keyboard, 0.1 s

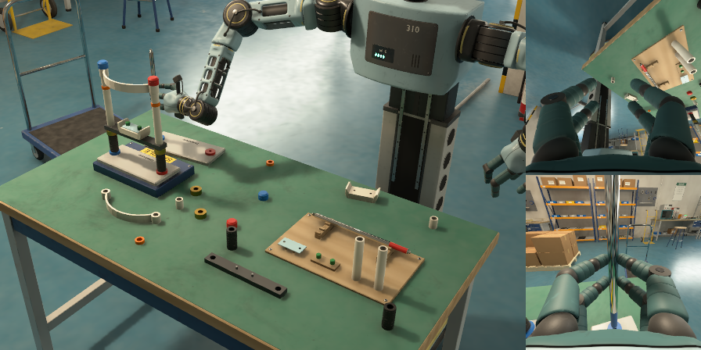R -340 860 1897, -73 1 68, 68 0 73, 7, tips 19 -12 130, 19 12 130, -19 12 130, -19 -12 130. L 523 747 1177, -9 92 38, -97 0 -23, 44, tips 19 30 131, 19 -30 131, -19 -30 131, -19 30 131. Base. Camera 1787, 0 52 85, 100 0 0

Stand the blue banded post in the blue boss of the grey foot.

R> f1 w1 x7
